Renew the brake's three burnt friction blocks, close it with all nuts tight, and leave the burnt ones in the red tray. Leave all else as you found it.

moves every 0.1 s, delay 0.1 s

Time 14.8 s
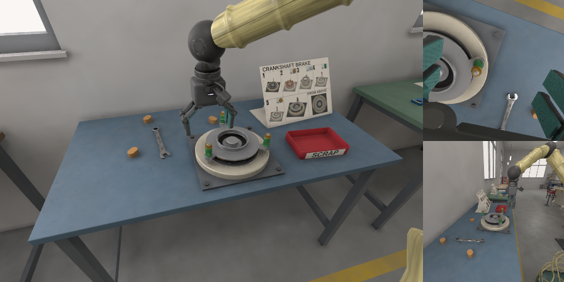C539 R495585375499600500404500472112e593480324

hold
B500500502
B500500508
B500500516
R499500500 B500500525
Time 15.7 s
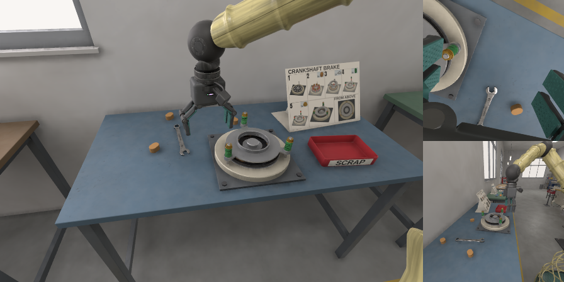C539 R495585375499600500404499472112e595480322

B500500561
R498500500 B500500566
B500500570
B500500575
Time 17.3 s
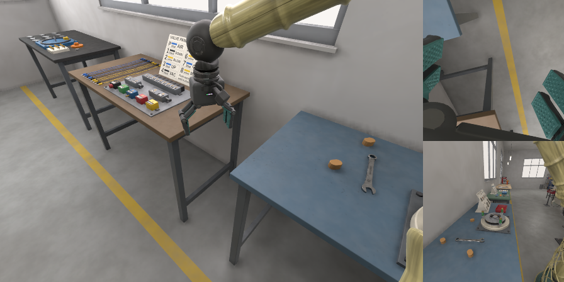C539 R494585375500600500404500472112e595480322

R501500499 B500500555
B500500550
B500500542
B500500535
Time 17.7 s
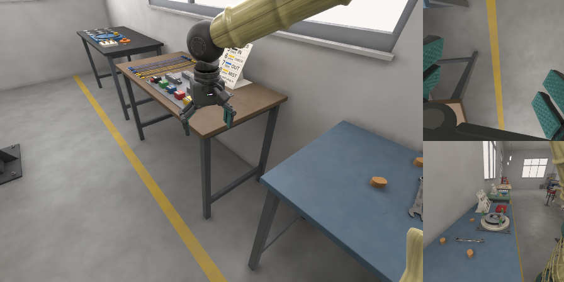C539 R495585375500600500404500472112e594480322

R501500500 B500500527
B500500518
B500500510
R501499499 B498500504
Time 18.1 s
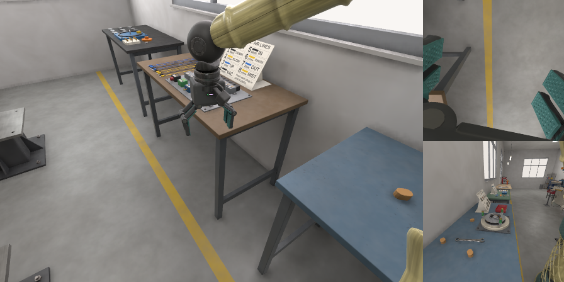C539 R495585375500600500404500472112e593480323

B491500500
R501499499 B481500499
B471500499
B461500499
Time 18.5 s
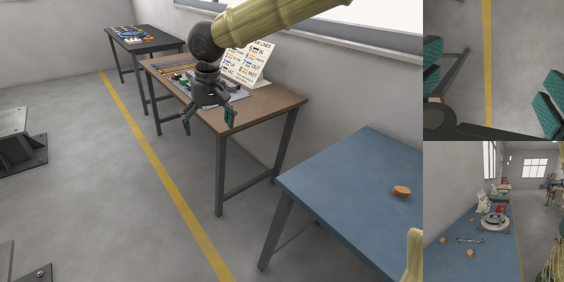C539 R495585375499600500404499472112e593480325

B452500499
B445500499
B439500499
B435500499
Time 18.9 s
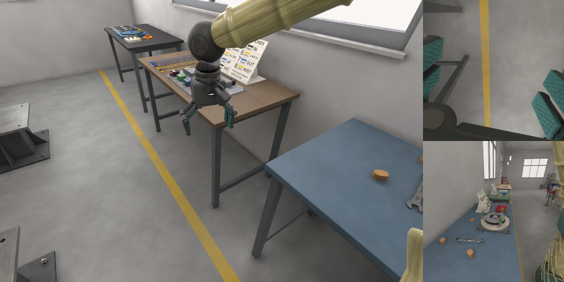C539 R495585375499600500404499472112e592480327

B432500500
B432500500
B434500499
B436500499
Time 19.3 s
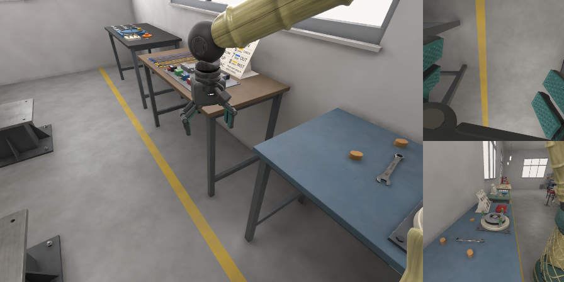C539 R495585375499600500404499472112e592480327

B441500499
B448500499
B456500500
B465500500
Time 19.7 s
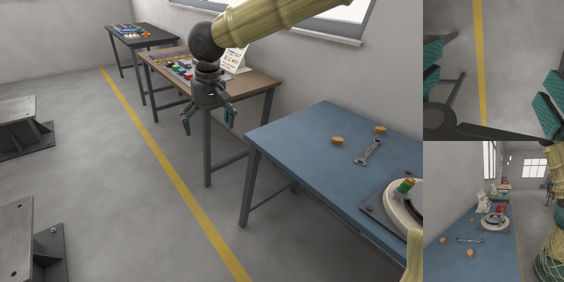C538 R495585375499600501404499472112e592480327

B474500500
B486500500
B495500497
B500500490
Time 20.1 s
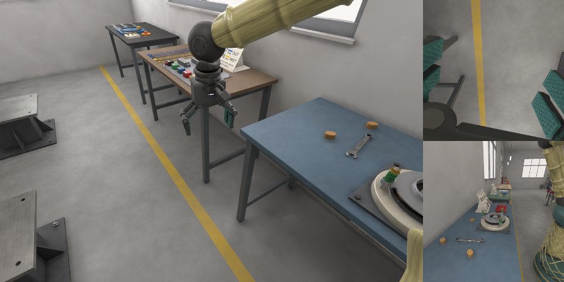C538 R495585375499600501404499472112e593480325

B501500479
B501500466
B501500455
R501500500 B501500445
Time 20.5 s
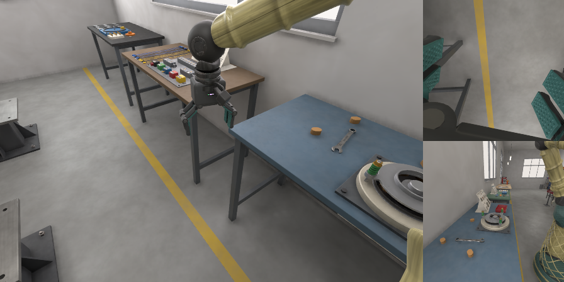C539 R495585375500600500404500472112e591480325

R501500500 B500500437
B500500431
R501499499 B500500426
B500500422
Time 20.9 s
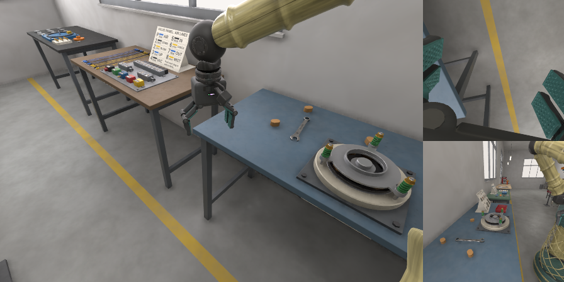C539 R496585375499600500404499472112e590480326

B500500422
B500500422
B500500426
B500500432
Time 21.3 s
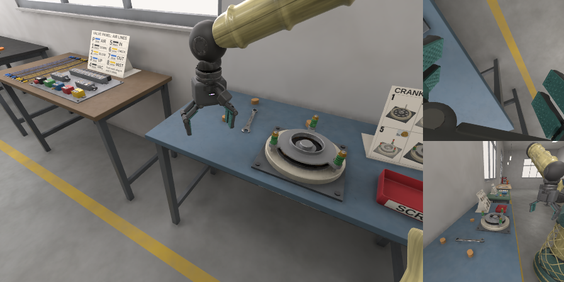C539 R496585375499600500404499472112e590480326

B500500438
B500500447
B500500458
R498500500 B500500469
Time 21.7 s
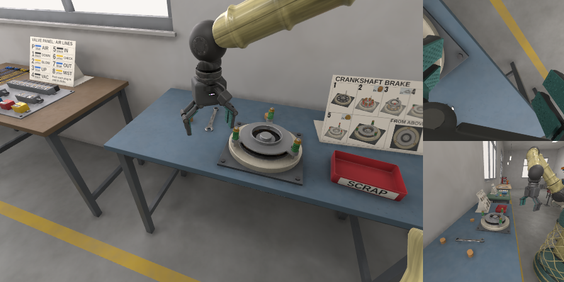C539 R496585375499600500404499472112e592480325

B500500480
R498500499
R498500499
R498500500
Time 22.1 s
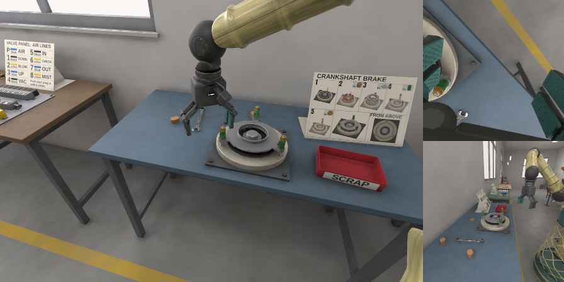C539 R495585375499600500404499472112e593480324

hold
hold
R500498500
R499492500
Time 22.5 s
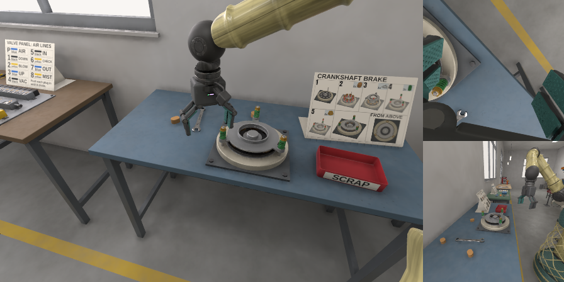C539 R495585375499600500404499472112e593480324

R499485500
R501482502500503499500
R502484506500508499460
R504491516500519500460e494495496
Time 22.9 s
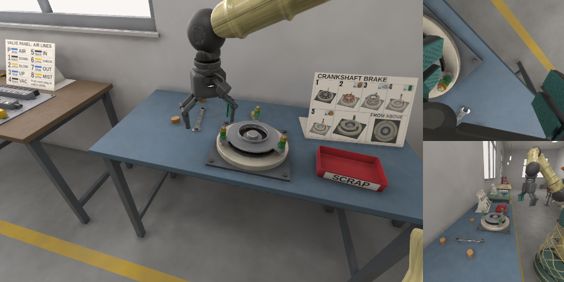C539 R495579376500600500403500476112e593478322

R507497527500531500460e488494498
R510500536500540500460e480491498
R511500540500545500473e474489498
R512499540501547500500e472490499
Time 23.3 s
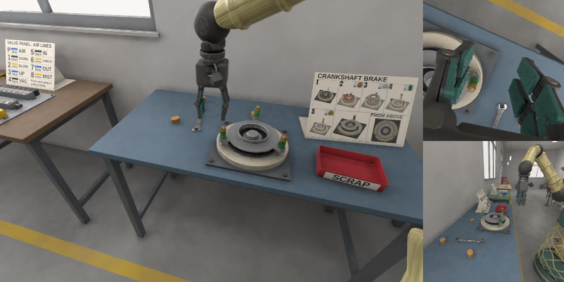C539 R499578388500600500403500524047e588475320

R513500540501547499500e470491501
R512502538501546499500e468493503
R510505537501547500500e465495504
R508510532501547500500e464496505
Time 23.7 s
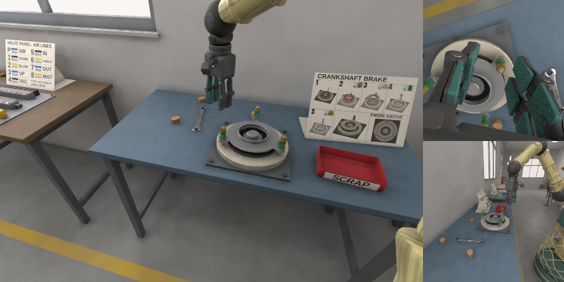C539 R504578405500600499442500581044e575472321

R507514527501547499500e463498506
R506518523501547499500e462499506
R505522519501547499500e461501506
R504527514501547500500
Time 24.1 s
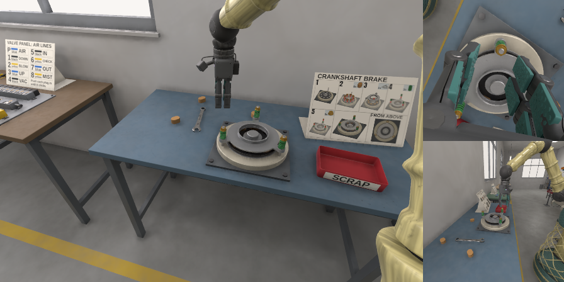C539 R507585417500600499509501600044e560471324

R503531510501547500500
R501534505501545499500e459506507
R500534502501541499500e462508506
R500527500501531500500e463507503
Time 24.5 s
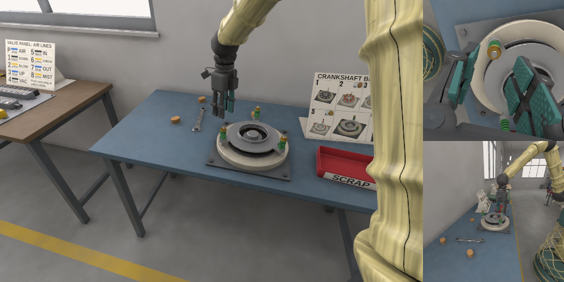C539 R508599421500600499570500571044e543473327

R500517500501519500500e467504499
R500507499501509500500e480502499
hold
R501499500500500500500
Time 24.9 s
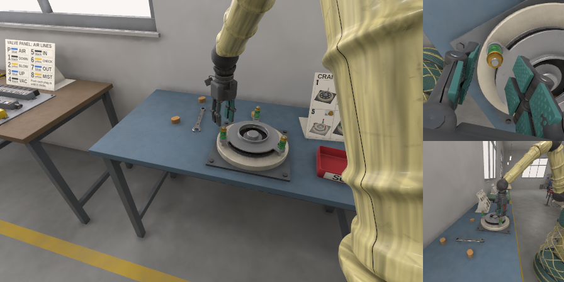C539 R508605421500600500586500551044e530475328

hold
R499501500500501500488
R500504499500506500500e486502499
R501509499500512500500e472505497
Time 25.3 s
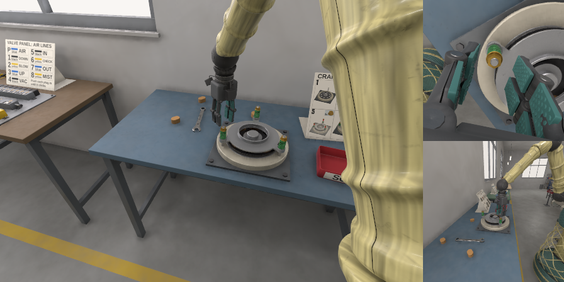C539 R508606421500600500587500550041e530475328

R501514499500517499500e461509498
R502517499500519499500e458512499
R502517499500513500500e468512501
R501513499e482509502
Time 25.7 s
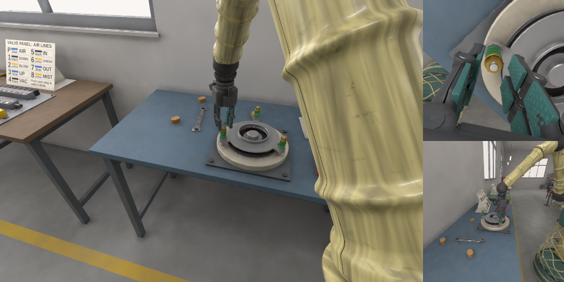C539 R509612421500600500596500527032e515479327

R501507500e492505501
R500502500e497501500
hold
hold
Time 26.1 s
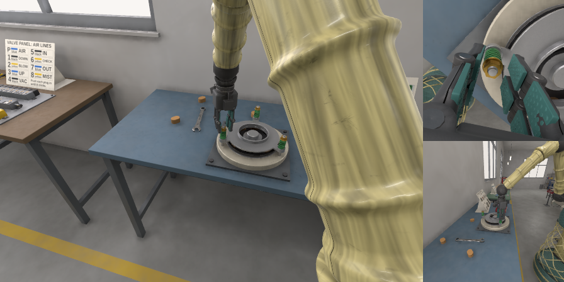C539 R509615421500600500597500526032e510482328

R499500500
R498500500500500500468
hold
hold
hold
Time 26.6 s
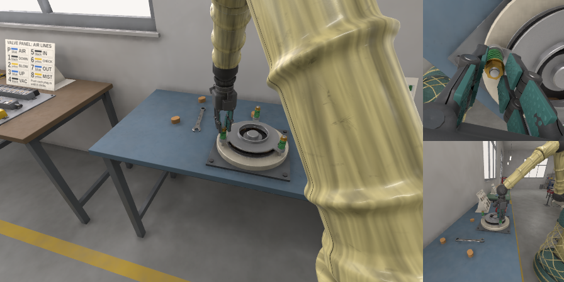C539 R509615421500600500597500526016e510482328

R499500499500498500500
R499500499500487500500
R499500499500473500500
R499500499500459500500
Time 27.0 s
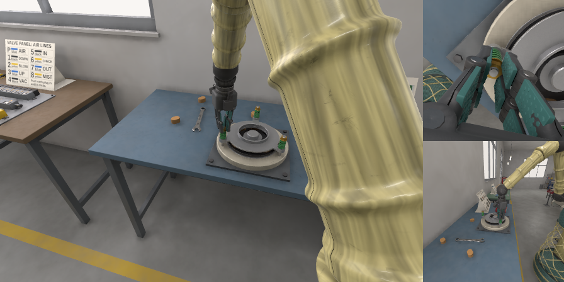C539 R509615421500600500594500533015e511481328

R499500499499450501500e543494510
R499500499499446501500
R499500499499445501500e549499512
R499500500499445501500
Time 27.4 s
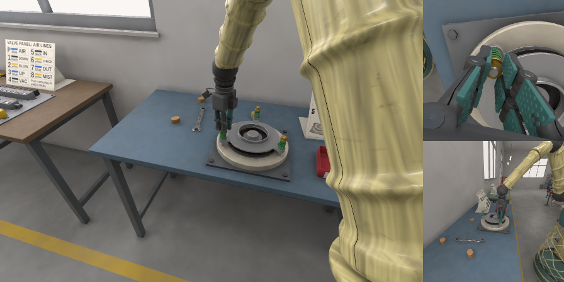C539 R509615421501600501553499585016e525479331

R499500500498445501500
R500500500498446501500e547507513
R500501499499446501500
R500501499499445501500e546511513
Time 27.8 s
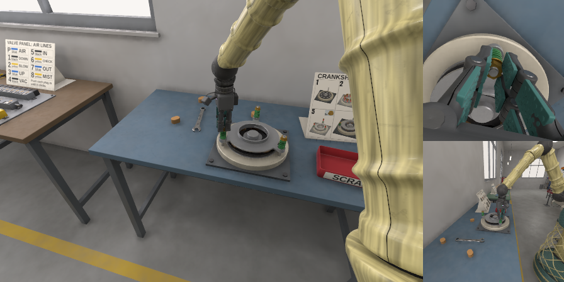C539 R509614421501600500476500597015e544480335

R500501499499446501500
R500501499499446501500e543516513
R500501499499446500500
R500501499499446500500e540521512
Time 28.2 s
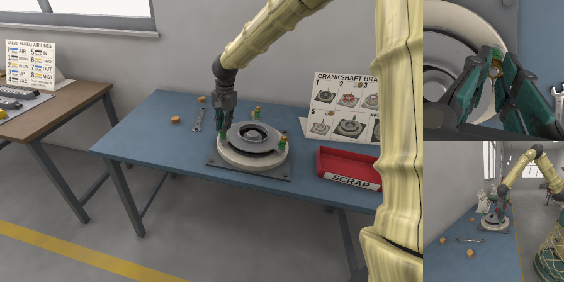C539 R509614421501600501413500550015e561485340

R500501500499447501500
R500502500498447501500
R500502499499446501500e532523512
R499502499499446500500
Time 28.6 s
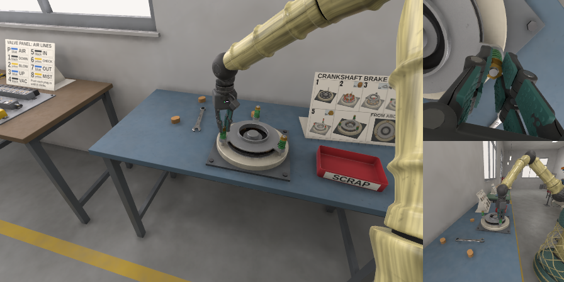C539 R509614421500600500404500472015e576493344

R500502499499446500500e529525510
R499502499499446501500
R499502499499446501500
R499502499499446501500e521523509
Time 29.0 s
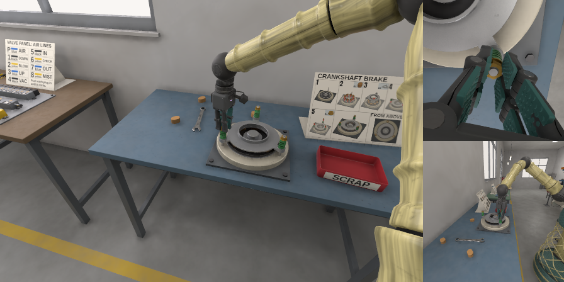C539 R509614421501600501453501412015e588502348

R499502499499446500500
R499502499499446500500e517523508
R499502499499447500500
R499502499499446500500e514522507
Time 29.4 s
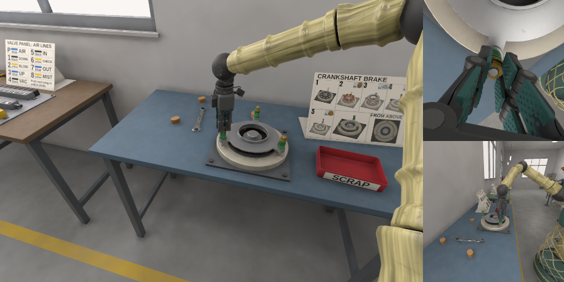C539 R509614421501600501531501405015e596511351

R499502499498446500500
R499503499498446500500
R498503499499446501500e511519505
R498503499499446501500
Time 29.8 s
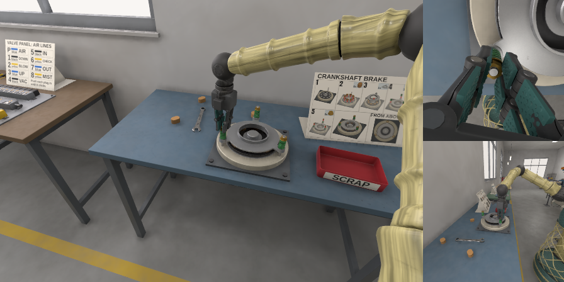C539 R509614421501600500590500456015e601518353

R499503499499446501500e509519505
R499503499499446500500
R498503499499448500500e507516504
R498503499499455500500
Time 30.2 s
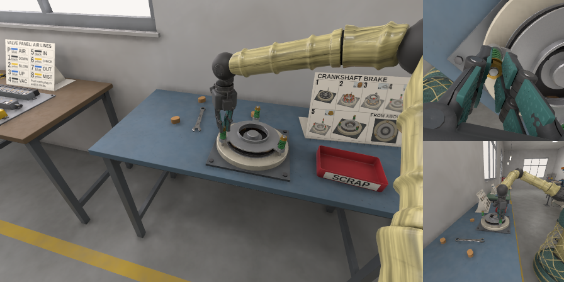C539 R509614421500600501594499534015e605525355

R498503499499465501516
R498503499499480501500
R498503499499493500500
hold
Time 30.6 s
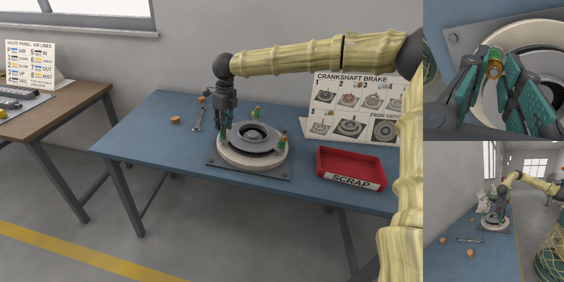C539 R509614421500600501565500576030e606529356

R501499500
hold
hold
hold
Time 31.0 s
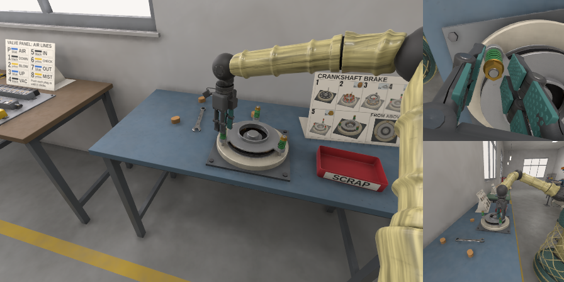C539 R509614421500600500565500576031e606529356

R499500499
hold
R499500499
R499499499
R499499499
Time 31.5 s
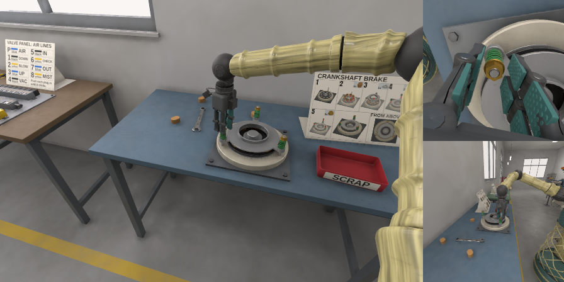C539 R509614421500600500565500576031e606529356

R498499499
hold
hold
R500500500500513500500e500500500
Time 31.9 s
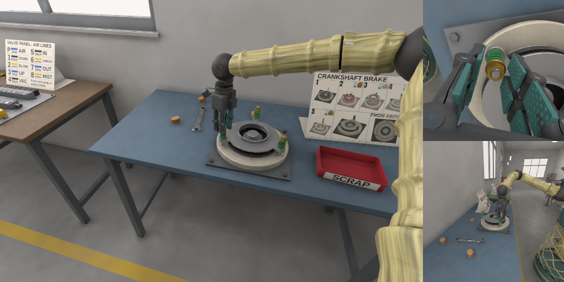C539 R509614420500600500565500576031e606529356

R500500500500528500500
R500500500500541500500e496491498
R499499499501549500500
R500499499501553499500e494487497
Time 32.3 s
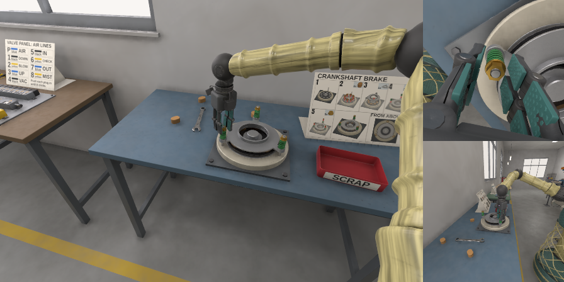C539 R509614420500600500592500539031e605527355

R500499500500554499500
R500500501500554500500
R501499500501554500500e492484495
R500499499501554500500
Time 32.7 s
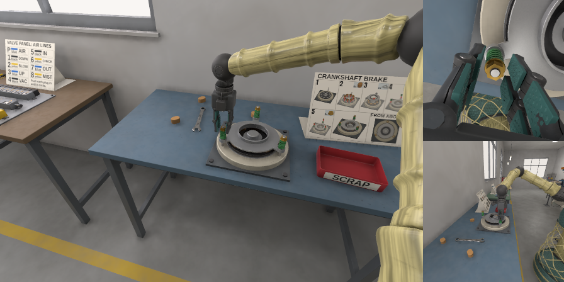C539 R509615421500600500592500461031e602520354

R499499499501554500500e489484496
R499499500500554499500
R500499500500553499500e486482495
R500499500501554500500
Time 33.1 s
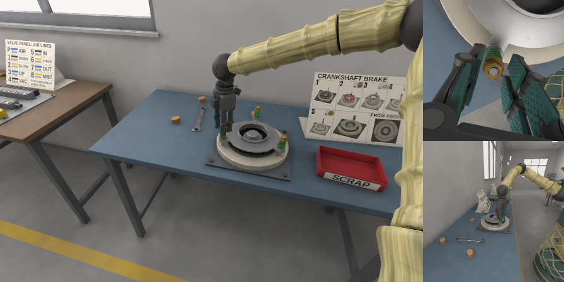C539 R509614420500600500535500406031e597513352

R501499500501554500500e485481494
R499499500500554500500
R499499500500554500500e479479493
R499499499500554499500
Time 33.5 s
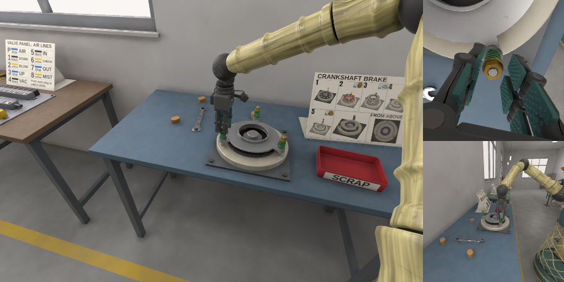C539 R509615421500600500457500410031e590505349

R500499499500553499500e476479492
R500499500501554499500
R501500500501554500500e474480491
R499499500501554500500
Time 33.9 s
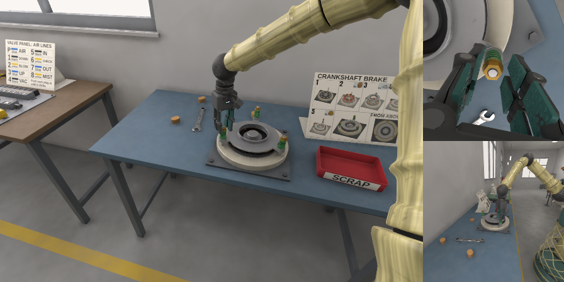C539 R509614421500600500405500469031e579495346

R499499500500553500500
R499499500500553500500e466482490
R501499500500554499500
R501499499500554499500e463485489
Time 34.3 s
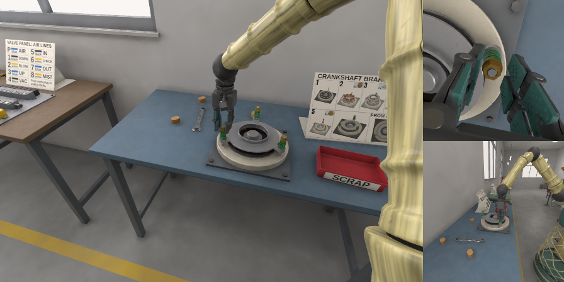C539 R509614421500600500412500547031e566487341

R499499500501553500500
R499499500501553500500e461488489
R500499499500554499500
R499499500500554499500e459493490
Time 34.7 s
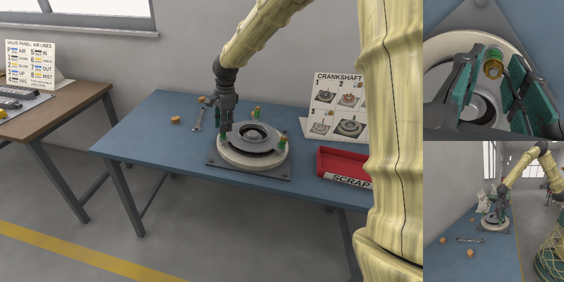C539 R509614421500600500472500596031e549481337

R499500500501553500500
R500500500501553500500
R500499499500552500500e458500490
R499499500500545500500
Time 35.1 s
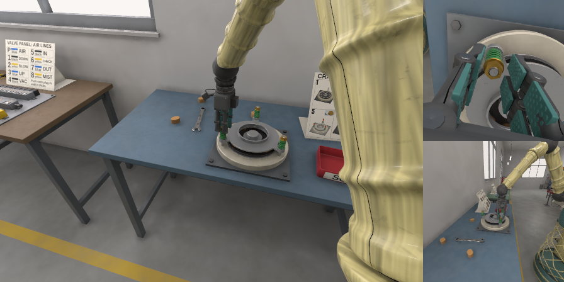C539 R509614421500600500550500587031e531479332

R500499500500534499500
R501500500500519499500e485501497
R500500500500507500500
hold
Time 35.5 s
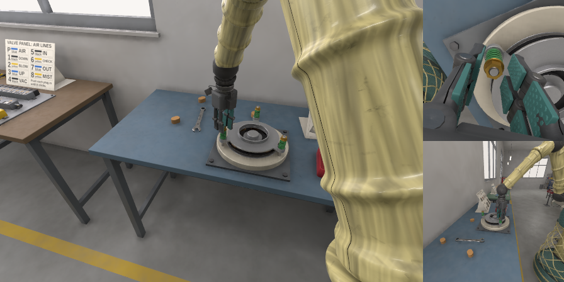C539 R509614421500600500581500558031e520480330

R500500499500499500469
R499500499
hold
R499500500500500500500
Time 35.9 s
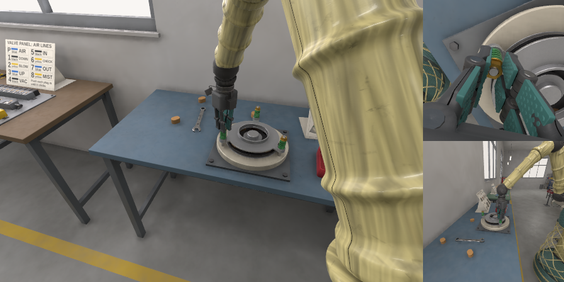C539 R509614421500600500581500559015e520479330

R499500499500498500500
R499500499500487500500
R499500499500473500500
R500500499500459500500
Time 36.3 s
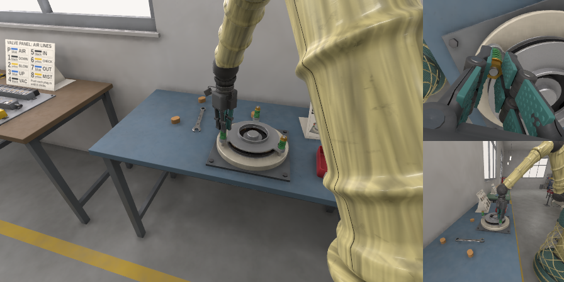C539 R509614421500600500573500569015e521479330

R500500499499450501500e543500510
R500500500499446501500
R500500500499446501500e548504512
R499500500499446501500
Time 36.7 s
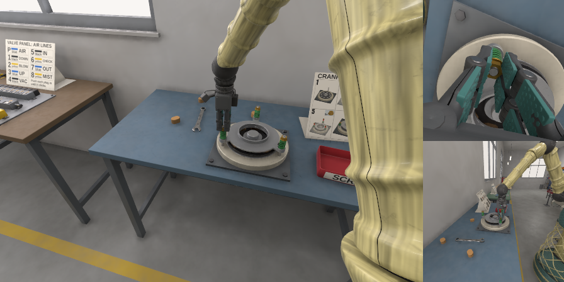C539 R509614421501600500508499600015e536479333

R500500500499446501500e547509512
R500500500499446501500
R500500499499445501500e545514512
R500500500499446500500
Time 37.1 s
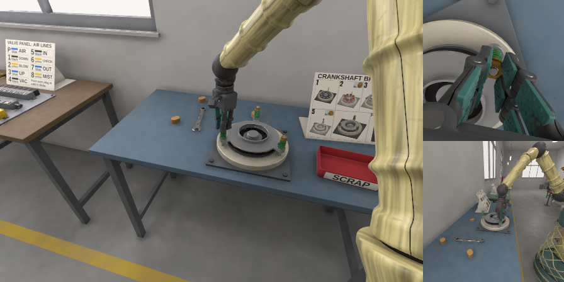C539 R509614421501600501434500575015e554482338

R500500500499446500500e542519512
R500500500499446501500
R501500500499447501500
R500500499499446501500e534522511
